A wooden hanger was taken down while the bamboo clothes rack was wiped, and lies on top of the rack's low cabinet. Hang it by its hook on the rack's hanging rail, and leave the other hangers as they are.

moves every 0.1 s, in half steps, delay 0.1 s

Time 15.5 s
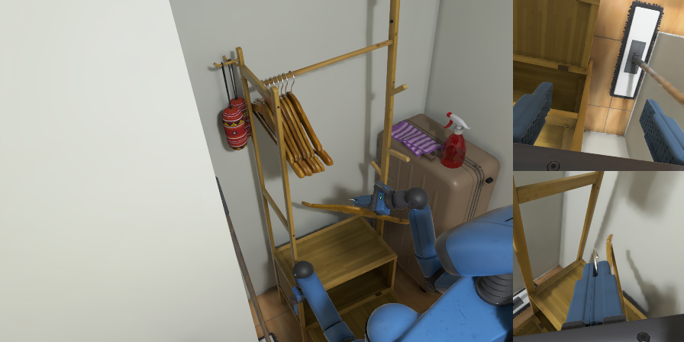C540 R553783529425545549534462586003e616832470 L499886487500600500409500460094e531843415

R516398528490514507500
R516398528490514507500
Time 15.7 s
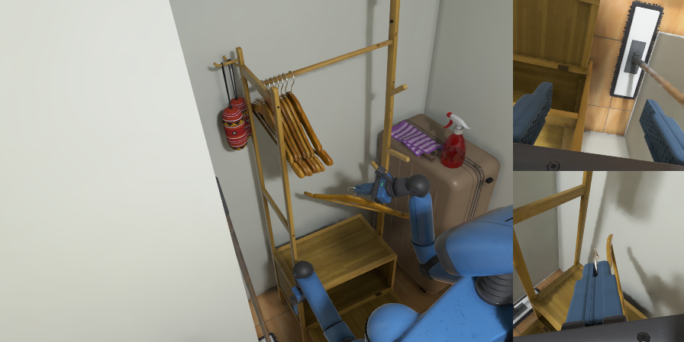C540 R555772532427545551539467586003e612823478 L499886487500600500409500460094e531843415

R516398531490514507500
R516398531492512509500
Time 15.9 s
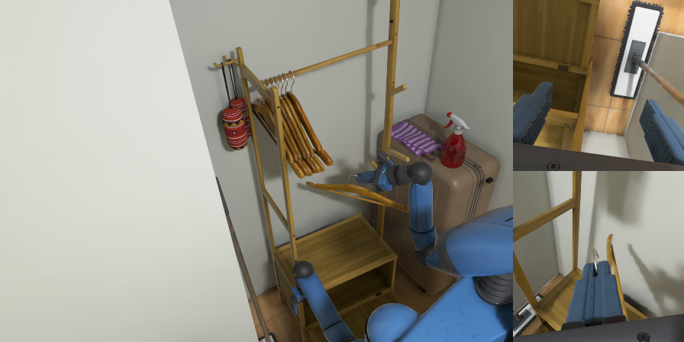C540 R557761536428546553545472585003e610813485 L499886487500600500409500460094e531843415

R516398531492512509500
R518398529493512508500
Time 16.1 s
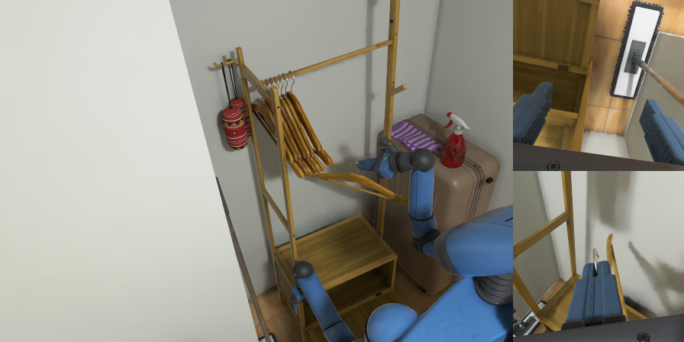C540 R559749539429545554549477584003e608803491 L499886487500600500409500460094e531843415

R518398529495512506500
R518398529494512505500
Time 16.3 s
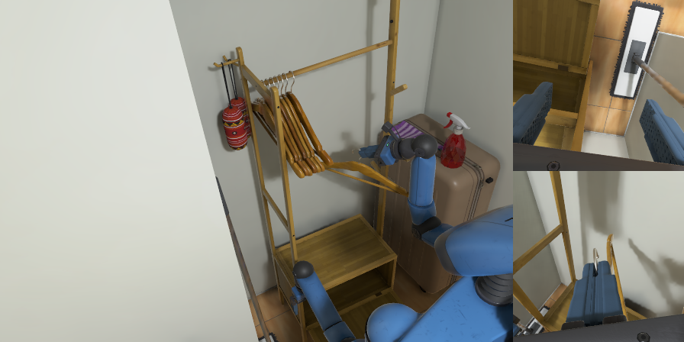C540 R561738543431545556554480582003e608793495 L499886487500600500409500460094e531843415

R519398531494512505500
R519400531495512504500
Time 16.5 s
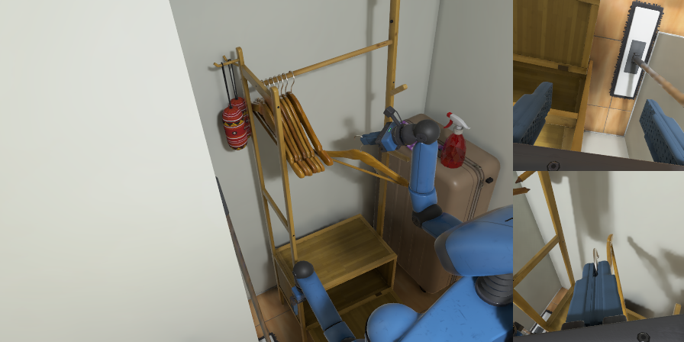C540 R562727546433546558558484580003e608781499 L499886487500600500409500460094e531843415

R519400531496512505500
R518398529498512504500
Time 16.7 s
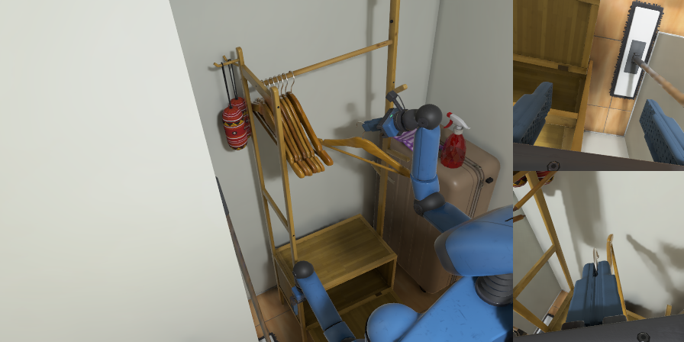C540 R564716550435547560562487578003e609769501 L499886487500600500409500460094e531843415

R518398529498512504500
R519398531498512504500
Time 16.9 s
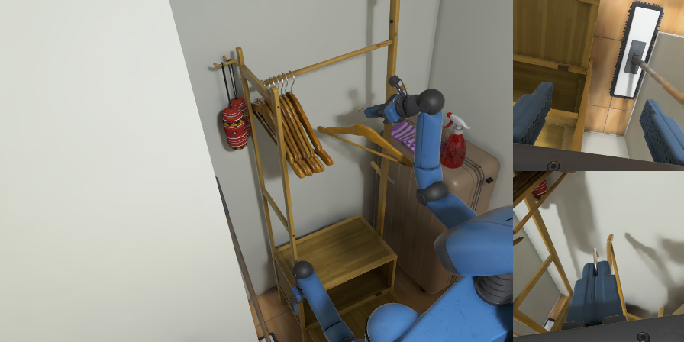C540 R566704553437547562565489575003e610758502 L499886487500600500409500460094e531843415

R519400531500512503500
R516404528500510503500
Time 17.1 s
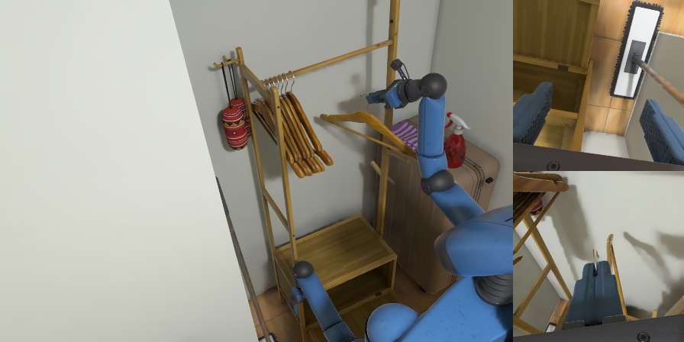C540 R568693557439547564569490572003e612746501 L499886487500600500409500460094e531843415

R514416525501510504500
R511436517502508503500
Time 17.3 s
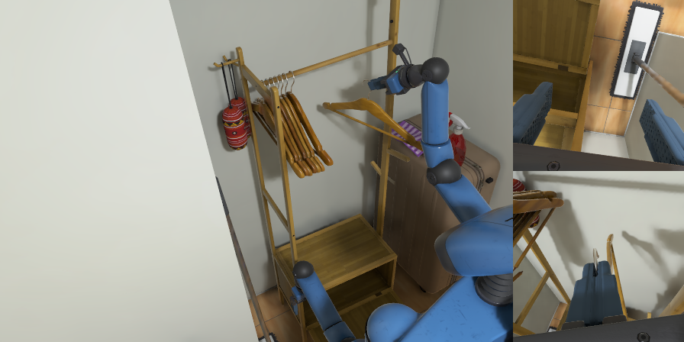C540 R570683560441547566571492570003e614733498 L499886487500600500409500460094e531843415

R507460512501506502500
R503480508
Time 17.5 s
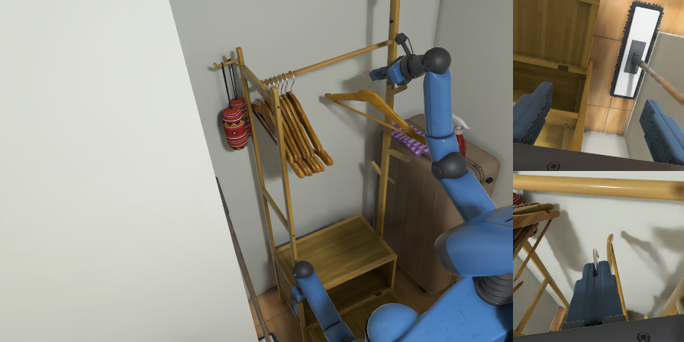C540 R571677562443547567573492568003e616725495 L499886487500600500409500460094e531843415

hold
hold
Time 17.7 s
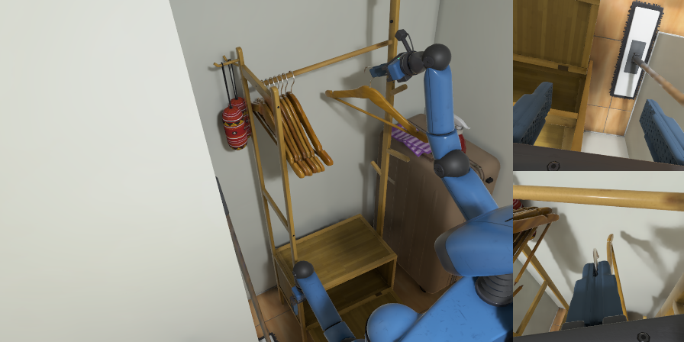C540 R571675562443546568574492567003e617722494 L499886487500600500409500460094e531843415

hold
R499496498 L499496498
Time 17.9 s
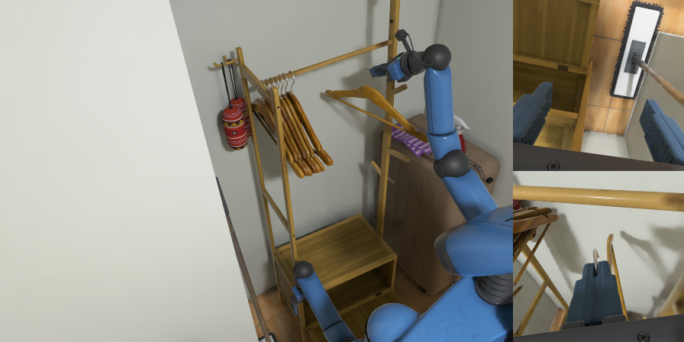C540 R571676562443546568574492567003e617722494 L499886487500600500409500460094e531843415

R499482498e500480497 L499484498e500486500
R500466497e500464497 L500466500e500468500
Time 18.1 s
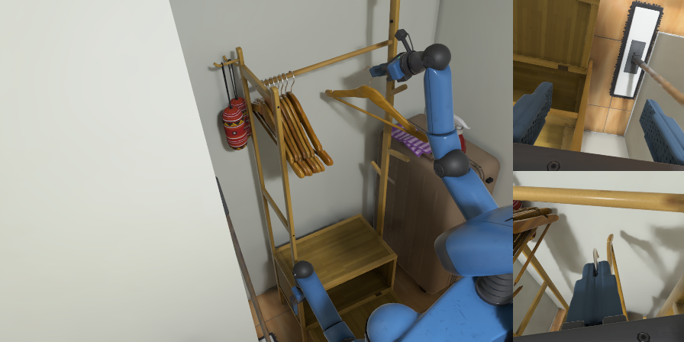C540 R571675562443546568574492567003e617722493 L499885487500600500409500460094e531843415

R502452496500500500500e502450496 L502454499e500460500
R502450499e504448495 L502452499e500458500
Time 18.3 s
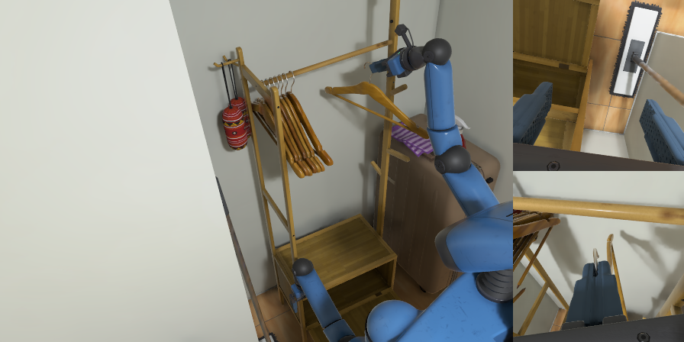C540 R571670562443547568574492567003e617718493 L499880487500600500409500460094e531840415

R502454499e502452496 L500454500e500458500
R500460500e500460500 L500458500e500460500
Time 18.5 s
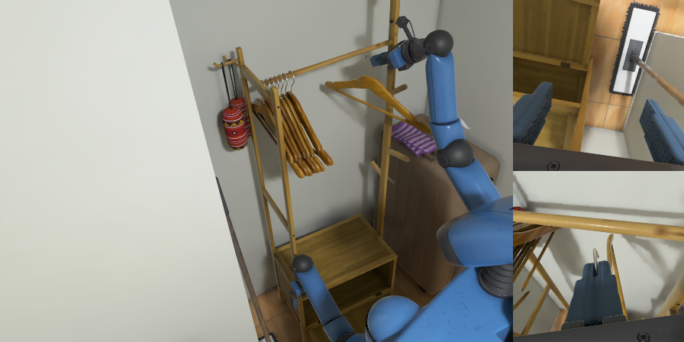C540 R571665562443547568574492567003e617711492 L499875487500600500409500460094e531836415

R500462500e500462500 L500462500e500460500
R500464500e500466503 L500464500e500462500
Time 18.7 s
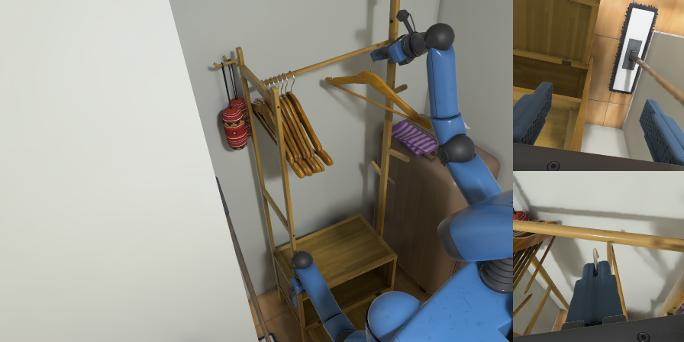C540 R571660562443547568574492567003e617707492 L499870487500600500409500460094e531831415

R502472499e498476507 L500472500e502462499
R502486499e496492508 Le500476497
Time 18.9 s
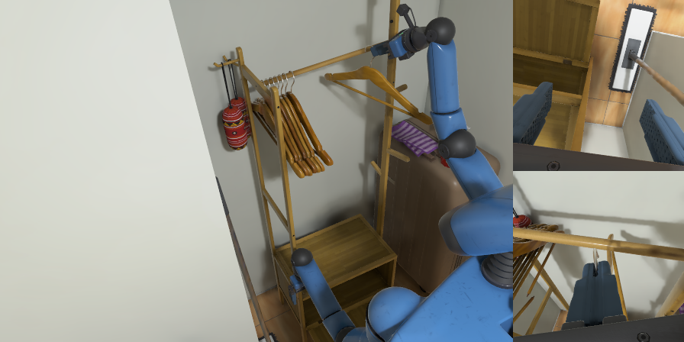C540 R571657562443547568574492567003e617703492 L499867487500600500409500460094e531827415

hold
hold
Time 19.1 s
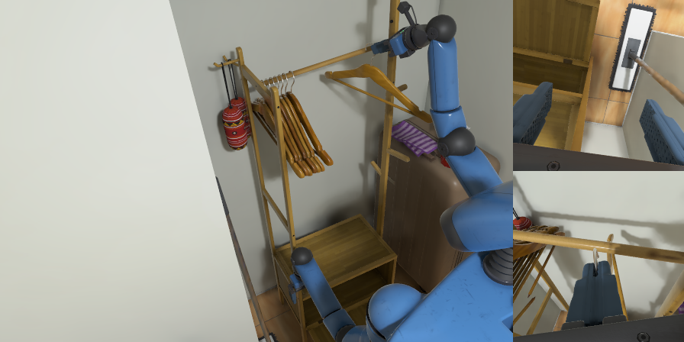C540 R572656562443547568574492567003e617702493 L499866487500600500409500460094e531824415

R499498498
hold
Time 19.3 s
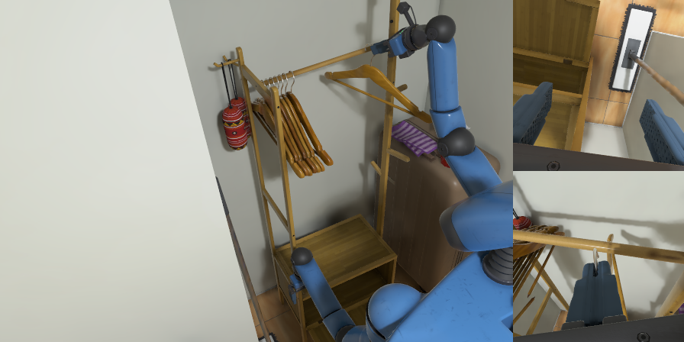C540 R571656563443547568574492567003e617702494 L499866487500600500409500460094e531824415

R499496498
R489496511
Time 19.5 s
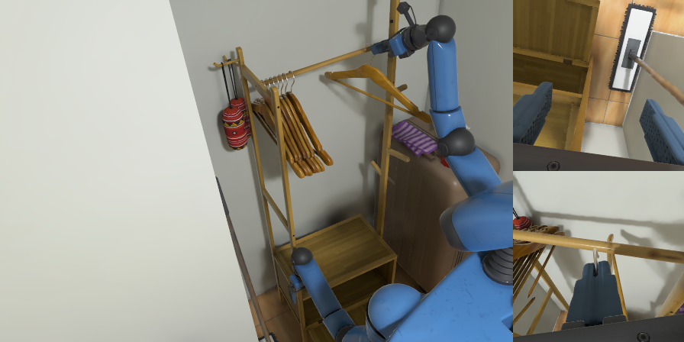C540 R571656562443547568574492567003e617702493 L499866487500600500409500460094e531824415

R478496524498502501500
R472496529
